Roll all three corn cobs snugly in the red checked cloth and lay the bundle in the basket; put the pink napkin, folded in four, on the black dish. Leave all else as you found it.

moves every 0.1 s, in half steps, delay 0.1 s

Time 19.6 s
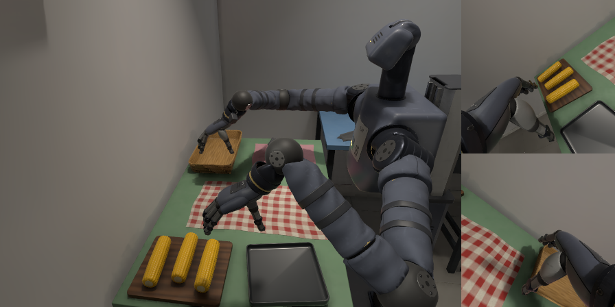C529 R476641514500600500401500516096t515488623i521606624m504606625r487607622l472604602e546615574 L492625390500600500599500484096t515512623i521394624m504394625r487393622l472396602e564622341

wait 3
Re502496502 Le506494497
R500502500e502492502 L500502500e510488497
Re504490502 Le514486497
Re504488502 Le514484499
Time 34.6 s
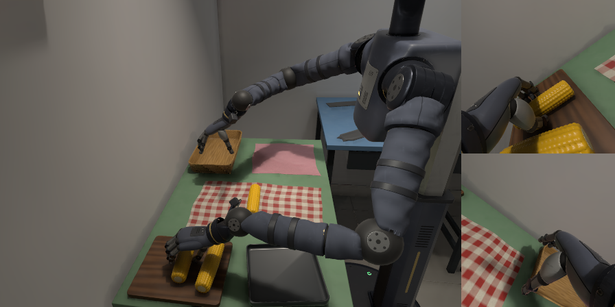C529 R475641514500600500401500516096t515488623i521606624m504606625r487607622l472604602e552591573 L455670412468595505593533486043t516481624i521423625m504422625r488423622l472425610e565623371

L500482502t500483497m500506500l500503500
L500456502e494482481
L507436507e498480476
L524434520500500502500t500481496
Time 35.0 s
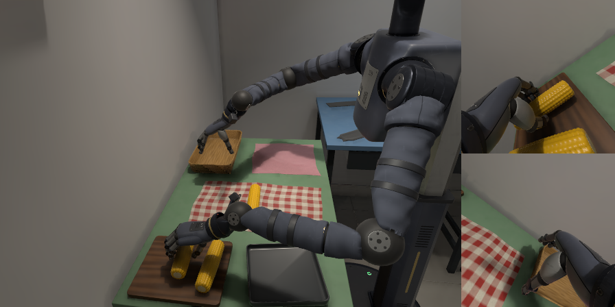C529 R475641514500600500401500516096t515488623i521606624m504606625r487607622l472604602e552591573 L455664412468594505593533486042t516482624i520425625m504425625r487425622l472427610e565621369

L546452539500502504500
L571476561501500506500
L586496576501500506500
L591500579501500506500
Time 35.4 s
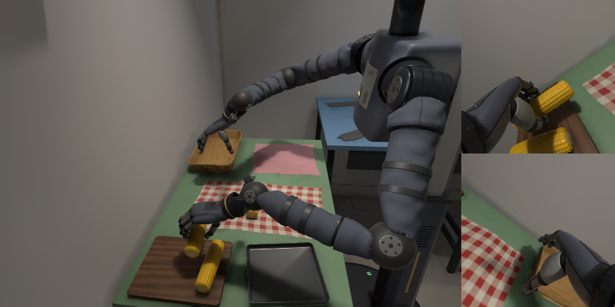C529 R475641514500600500401500516096t515488623i521606624m504606625r487607622l472604602e552591573 L467656422465593506592536485042t515482624i520425625m504425625r487425622l472427610e571623369

L591500579501500506500
L591502579501500508500e565538544
L591502579501500508500
L591500579501500506500
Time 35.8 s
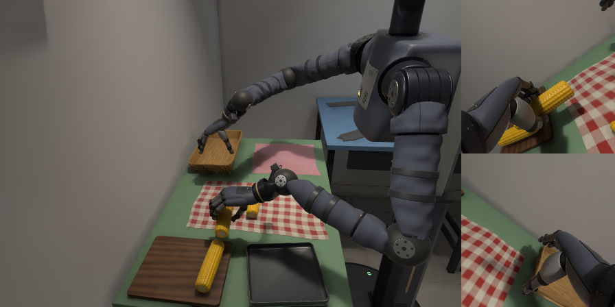C529 R475641514500600500401500516096t515488623i521606624m504606625r487607622l472604602e552591573 L486656440459591506590541486042t515482624i520425625m504425625r487425622l472427610e585633378

L591500581501500506500
L591502579501500506500
L589500579501500506500e574512557
L589500579501500506500e568504551
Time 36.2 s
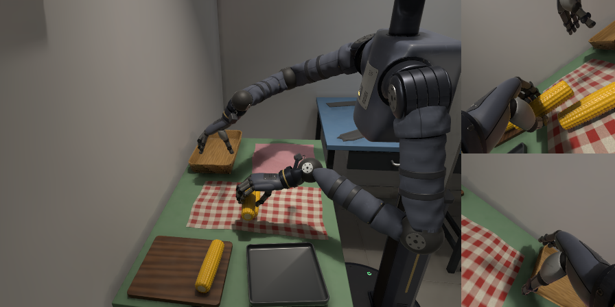C529 R475641514500600500401500516096t515488623i521606624m504606625r487607622l472604602e552591573 L506656458455589506588546486042t515482624i520425625m504425625r487425622l472427610e602638391

L584508574501500506500e548500533
L575522565501500506500e521500512
L553534547e504500500
L526544521500500502500e500500496
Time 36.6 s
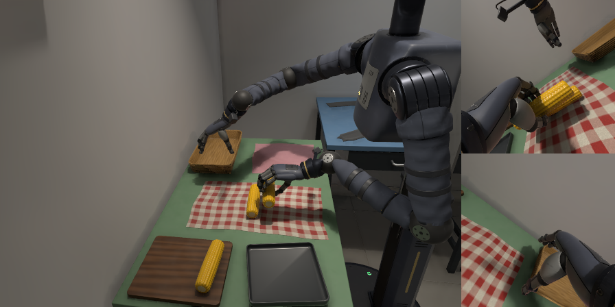C529 R476641514500600500401500516096t515488623i521606624m504606625r487607622l472604602e552591573 L523659473451587507586550487042t515482624i520425625m504425625r487425622l472427610e612639399

L507538505
L502518500t499481496i501510499m501504499
L500502500
hold
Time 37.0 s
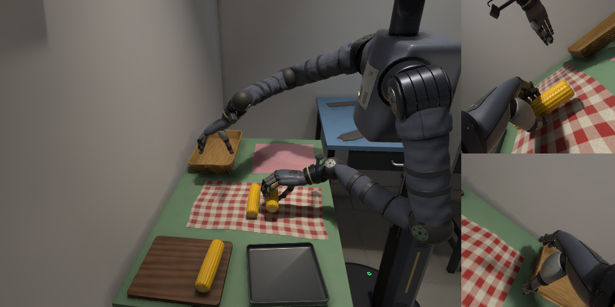C529 R475641514500600500401500516096t515488623i521606624m504606625r487607622l472604602e552591573 L525665475450586507585550487042t515482624i521425626m504425625r487425622l472427610e612639399

hold
L486514501502504500500
L474530505502506498500
R500500500 L480536504502504498500
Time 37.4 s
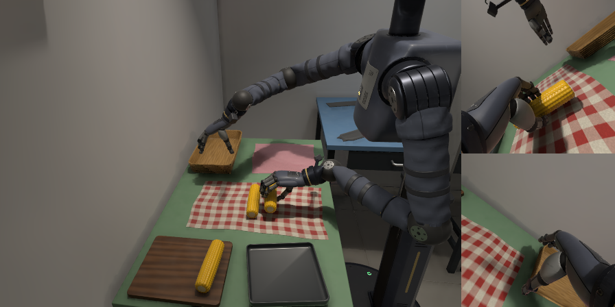C529 R476641514500600500401500516096t515488623i521606624m504606625r487607622l472604602e552591573 L523668475451587508585550486042t515482624i522425626m504425625r487425622l472427610e611639398

L494528503
L502516500
hold
hold
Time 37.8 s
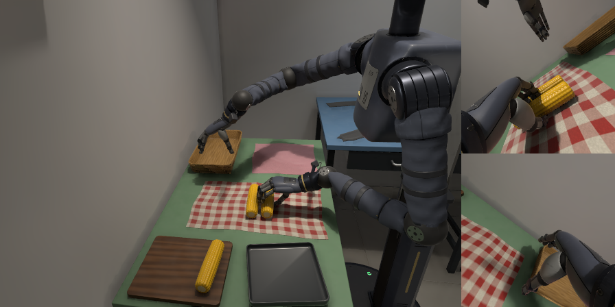C529 R476641514500600500401500516096t515488623i521606624m504606625r487607622l472604602e552591573 L521672476451587509585550485042t515482624i522425626m504425625r487425622l472427610e609640398

hold
L500500500t502479496i499511498m500506499l500502500
hold
Lt501485497i499508498m500504499r500501500l500499500
Lt500495499i500501499m500500499r500499500l500494500
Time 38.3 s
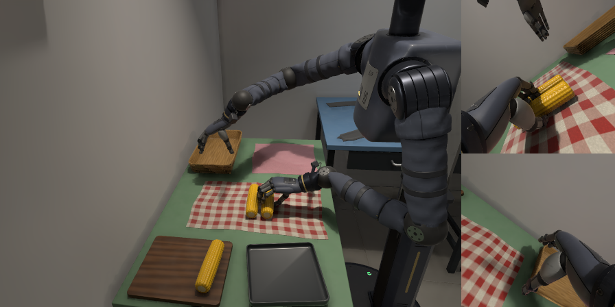C529 R476641514500600500401500516096t515488623i521606624m504606625r487607622l472604602e552591573 L521673476451587509585550485041t515482624i521425626m504425625r487425622l472429610e609640398

Lt500502500i500497500m500497500r500497500l500491500
Lt500503500i500497500m500497500r500497500
Lt500503500i500497500m500497500
L500496500t500503500i500498500m500499500
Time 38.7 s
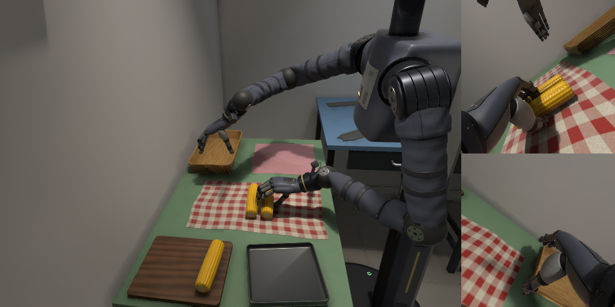C529 R475641514500600500401500516096t515488623i521606624m504606625r487607622l472604602e552591573 L521673476451587509585550485046t515483624i521422625m504422625r487422622l472420610e609640398

L496472500l500499500
L490442499
L479416490500500498500t500499500i500501500e476502497
L465410473497500494500t500499500e459502488
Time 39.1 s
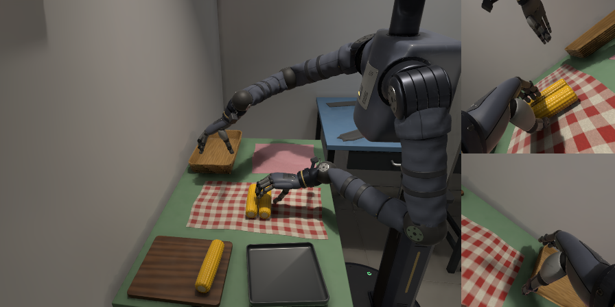C529 R475641514500600500401500516096t515488623i521606624m504606625r487607622l472604602e552591573 L520666476451587509585550485049t515486624i521421625m504421625r487421622l472419610e608640399

L448438441497500490500e450498467
L437474414499500488500e447488439
L431492401499498488500e446478423
L431498399499498488500e446470421
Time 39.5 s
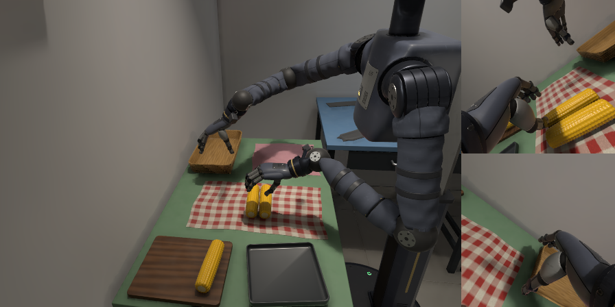C529 R476641514500600500401500516096t515488623i521606624m504606625r487607622l472604602e552592573 L510653464457590508589544484048t515485624i521422625m504421625r487421622l472419610e598639391

L431500399497498488500e448462421
L431498401497498488500
L431498401499498488500
L433498400499498488500
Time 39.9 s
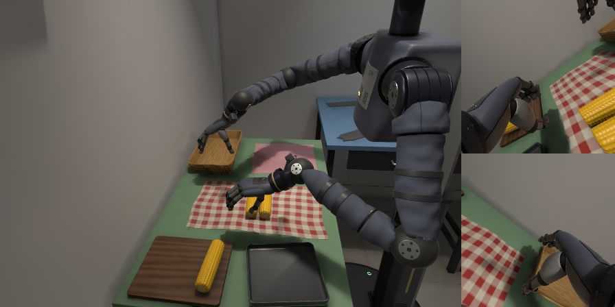C529 R475641514500600500401500516096t515488623i521606624m504606625r487607622l472604602e552591573 L493653438467594506593534485048t515485624i521422625m504421625r487421622l472419610e584628370

L433498398497500488500
L431498399499500488500
L434500402499498488500
L441502412499498488500
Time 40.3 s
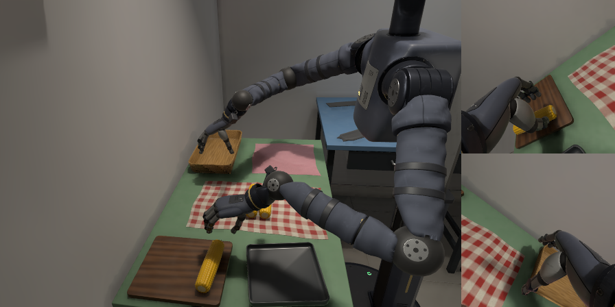C529 R475641514500600500401500516096t515488623i521606624m504606625r487607622l472604602e552591573 L481653418474597505595526485048t515485624i521422625m504421625r487421622l472419610e578619360

L457512438499498490500
L476522464497498492500
L491518487
L498506498500500498500
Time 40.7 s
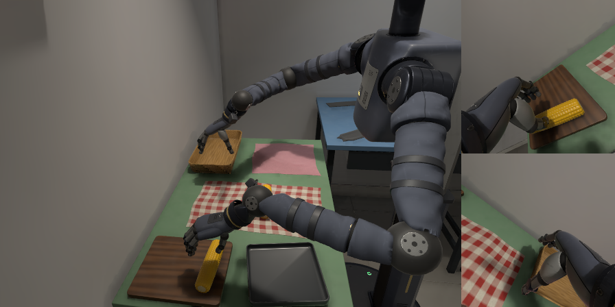C529 R475641514500600500401500516096t515488623i521606624m504606625r487607622l472604602e552591573 L471656404482598503597518486048t515485624i521422625m504421625r487421622l472419610e572612356

hold
hold
L508512499498512500500t500504500i500496500m500496500r500496500l500496500
L514528499498524502500
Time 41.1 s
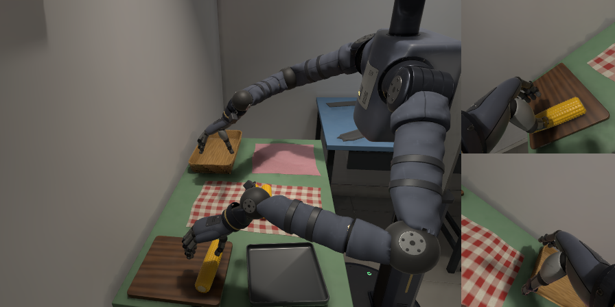C529 R475641514500600500401500516096t515488623i521606624m504606625r487607622l472604602e552591573 L471657404483599503598517486048t515485624i521422625m504421625r487421622l472419610e571612356

L512540497500520502500t500504500i500496500r500496500
L506548497500510500500
L502544500
L500534502
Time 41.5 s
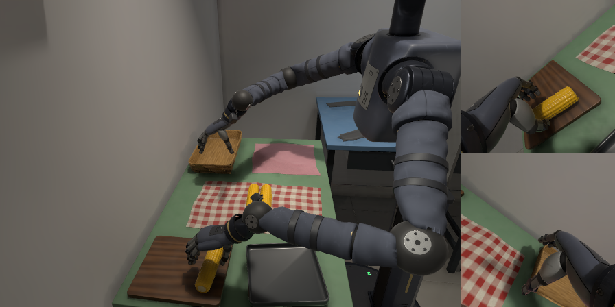C529 R476641514500600500401500516096t515488623i521606624m504606625r487607622l472604602e552591573 L473666403483598504595517473056t515489624i521417625m504418625r487417622l472415610e573611355

L500518502
hold
hold
hold
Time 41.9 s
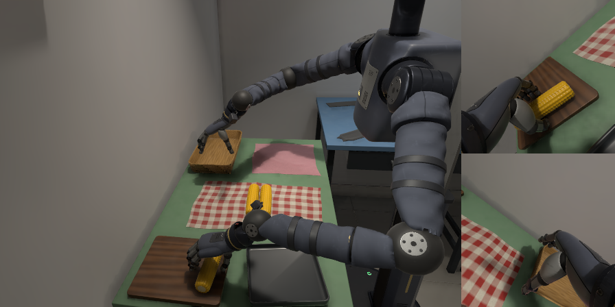C529 R475641514500600500401500516096t515488623i521606624m504606625r487607622l472604602e552591573 L473670403483598504595517473056t515489624i521417625m504418625r487417622l472415610e573612355

L500500500
Lt500491500i500509500m500508500r500508500l500507500
Lt500487500i500512500m500512500r500512500l500511500
Li500512500m500512500r500512500l500510499
Lt500497500i499500500m500498500r500504500l500503499
Lt501490498i500502499m500498499
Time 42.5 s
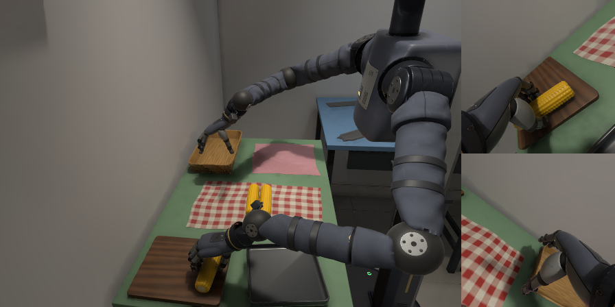C529 R475641514500600500401500516096t515488623i521606624m504606625r487607622l472604602e552591573 L473669403483598504595518473041t515483625i521426626m504427626r487427622l472426609e573612355

Lt501482496i500505498m500500499
Lt501482496i500508498r501502499
Lt501482496i500512498m500506499r501504499l500503500
L500482500
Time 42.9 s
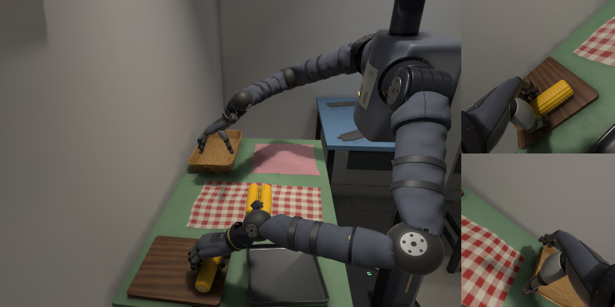C529 R475641514500600500401500516096t515488623i521606624m504606625r487607622l472604602e552591573 L473670403483598504595517473040t516480624i521424625m504424625r487425622l472425609e573612355

L500454500t500483496r500503499e494476481
L502430504t500482496
L507420509
L519434532
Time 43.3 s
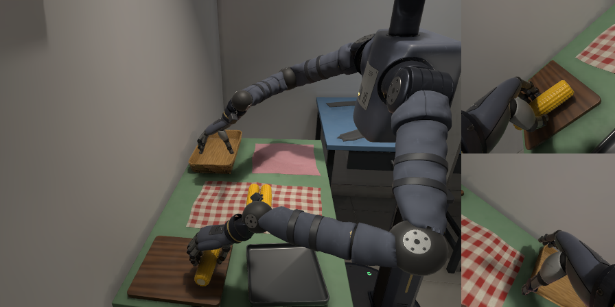C529 R475641514500600500401500516096t515488623i521606624m504606625r487607622l472604602e552592573 L473661404483598504595518473040t516480624i521425625m504425625r487426621l472428609e572608352

L537462569500496500500
L552484597500494500500
L559494606500494500500
L559498608500494500500
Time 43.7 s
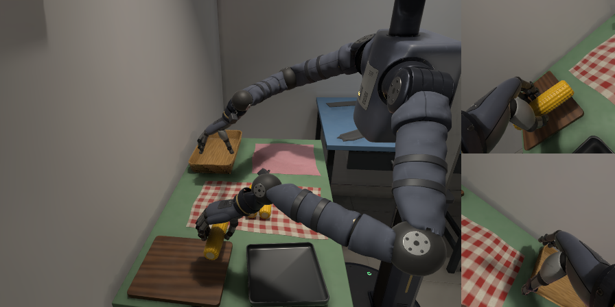C529 R475641514500600500401500516096t515488623i521606624m504606625r487607622l472604602e552592573 L481652417483598504595518475040t516480624i521425625m504425625r487426621l472428609e573612355

L559500608500494500500
L559498608500494500500
L561498608502494500500
L562498610502494500500e501548590
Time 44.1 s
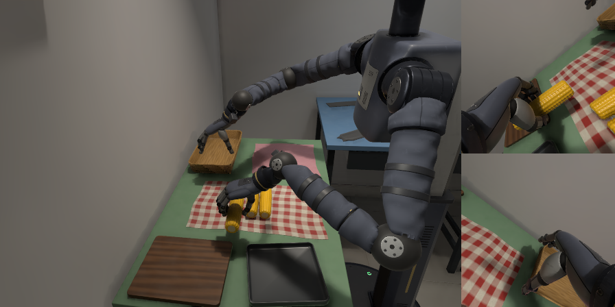C529 R475641514500600500401500516096t515488623i521606624m504606625r487607622l472604602e552592573 L493652441482598503596518480040t516480624i521425625m504425625r487426621l472428609e573626371

L562500610500494498500
L559500606500494498500
L557502603500496500500t499482496
L547510584500496500500
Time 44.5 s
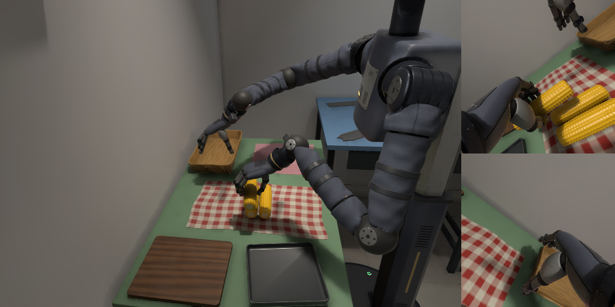C529 R475641514500600500401500516096t515488623i521606624m504606625r487607622l472604602e552591573 L506652465483598503597518485040t516480624i521425625m504425625r487426621l472428609e575636392

L527528549e512510537
L512530519
hold
L502502500
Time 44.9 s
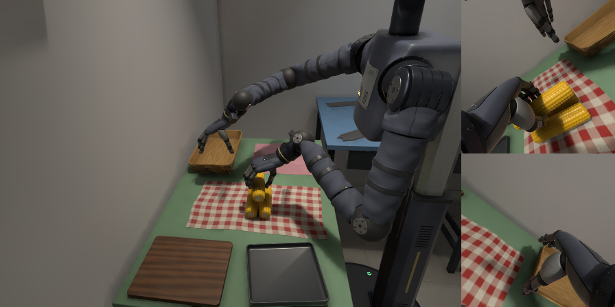C529 R476641515500600500401500516096t515488623i521606624m504606625r487607622l472604602e552591573 L513656477482598502598518487040t515480624i521425625m504425625r487426621l472428609e577639402

L500498500
hold
L500506498500502500500
L500518498500506500500
